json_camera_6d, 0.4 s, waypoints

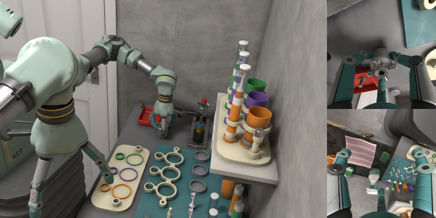R -187 136 598, -7 84 53, 37 -47 80, 142, tips 0 -82 147, 71 41 147, -71 41 147. L -4 87 1370, -7 84 53, 0 54 -84, 41, tips 0 28 146, 24 -14 146, -25 -14 146. Base. Camera 841, 7 -84 -53
{"right": {"position": [-0.187, 0.136, 0.598], "rotation": [-0.926, -0.253, 0.281, 0.372, -0.473, 0.799], "gripper": 0.142, "thumb": [0.000, -0.082, 0.147], "index": [0.071, 0.041, 0.147], "middle": [-0.071, 0.041, 0.147]}, "left": {"position": [-0.004, 0.087, 1.370], "rotation": [0.998, 0.054, 0.040, 0.005, 0.536, -0.844], "gripper": 0.041, "thumb": [0.000, 0.028, 0.146], "index": [0.024, -0.014, 0.146], "middle": [-0.025, -0.014, 0.146]}, "base": [0.000, 0.000, 0.000]}

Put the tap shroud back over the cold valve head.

{"right": {"position": [-0.187, 0.136, 0.598], "rotation": [-0.926, -0.252, 0.281, 0.371, -0.474, 0.798], "gripper": 0.142, "thumb": [0.000, -0.082, 0.147], "index": [0.071, 0.041, 0.147], "middle": [-0.071, 0.041, 0.147]}, "left": {"position": [0.052, 0.025, 1.318], "rotation": [0.998, 0.053, 0.039, 0.005, 0.536, -0.844], "gripper": 0.026, "thumb": [0.000, 0.011, 0.140], "index": [0.004, -0.001, 0.136], "middle": [-0.006, -0.004, 0.137]}, "base": [0.000, 0.000, 0.000]}
